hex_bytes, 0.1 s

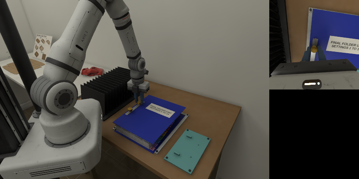R -16 531 804, -1 100 -1, 89 0 -46, 23. Base. Camera 609, -4 49 87, 100 8 0

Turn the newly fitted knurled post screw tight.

800800800800800800B0E800800800
